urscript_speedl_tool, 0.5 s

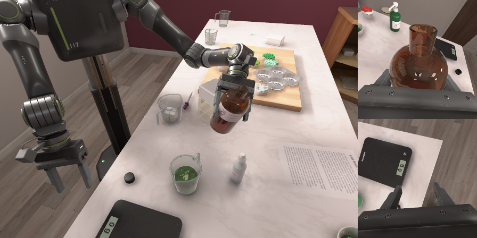R -296 478 271, 14 92 -37, -99 12 -8, 69. L 151 404 465, -23 55 -81, -97 -21 14, 85. Camera 613, -2 67 74, 100 3 0

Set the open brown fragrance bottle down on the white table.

speedl(in_tool([0.000, 0.000, 0.000, 0.00, 0.00, 0.00]), a=5) # right
rq_move(94) # right
speedl(in_tool([-0.057, -0.221, -0.058, 0.24, 0.30, 0.17]), a=5) # left
rq_move(80) # left
